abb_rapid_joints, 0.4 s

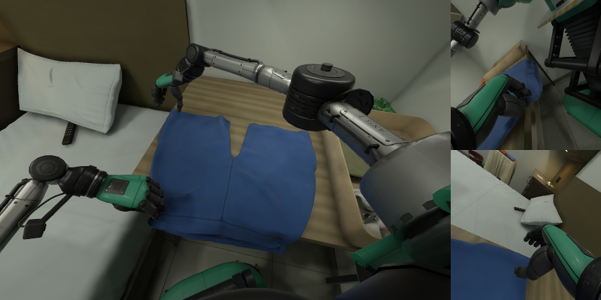R joints 89 17 -87 45 109 -47 -34, 692 -34 867, 1 12 -99, 61 78 10, 62, tips 15 8 124, 21 85 125, 4 85 125, -12 86 122, -27 88 109. L joints 26 38 -32 108 97 -85 -74, 344 68 809, -14 -31 -94, 38 86 -34, 0, tips 14 -52 119, 27 -55 125, 4 -59 126, -13 -51 122, -27 -53 110. Torso joints 222. Base. Head -20 43. Camera 142 -29 1266, 58 -25 -78, -34 -94 5
T_ROB_R: MoveAbsJ [88.9,16.9,-87.2,45.4,108.9,-46.8,-33.7], vmax, fine, tool0;
T_ROB_R: g_MoveTo 61.6;
T_ROB_R: Set_thumb [14.6,8.5,124.1];
T_ROB_R: Set_index [20.8,85.0,125.3];
T_ROB_R: Set_middle [3.6,85.1,125.0];
T_ROB_R: Set_ring [-12.5,85.9,121.9];
T_ROB_R: Set_little [-27.5,87.9,109.1];
T_ROB_L: MoveAbsJ [26.4,38.5,-31.8,108.2,97.5,-85.2,-73.9], vmax, fine, tool0;
T_ROB_L: g_MoveTo 0.0;
T_ROB_L: Set_thumb [13.6,-52.0,119.4];
T_ROB_L: Set_index [26.5,-55.2,125.5];
T_ROB_L: Set_middle [4.0,-58.6,126.2];
T_ROB_L: Set_ring [-13.0,-51.0,121.9];
T_ROB_L: Set_little [-27.3,-53.1,109.5];
Set_torso [222.0];
Set_base [0.0,0.0,0.0];
Set_head [-20.1,42.9];

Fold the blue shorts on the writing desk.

T_ROB_R: MoveAbsJ [89.4,5.4,-90.3,26.6,104.9,-48.0,-30.5], vmax, fine, tool0;
T_ROB_R: g_MoveTo 62.0;
T_ROB_R: Set_thumb [14.6,8.3,124.1];
T_ROB_R: Set_index [20.8,84.5,125.3];
T_ROB_R: Set_middle [3.6,84.7,125.1];
T_ROB_R: Set_ring [-12.5,85.3,121.9];
T_ROB_R: Set_little [-27.4,87.1,109.2];
T_ROB_L: MoveAbsJ [26.4,38.4,-31.9,108.2,97.4,-85.2,-73.8], vmax, fine, tool0;
T_ROB_L: Set_thumb [19.7,-73.9,105.6];
T_ROB_L: Set_index [19.4,-37.0,116.0];
T_ROB_L: Set_middle [4.2,-46.4,120.7];
T_ROB_L: Set_ring [-12.9,-50.9,121.9];
T_ROB_L: Set_little [-27.3,-53.0,109.5];
Set_base [0.1,0.0,0.0];
Set_head [-20.0,42.9];
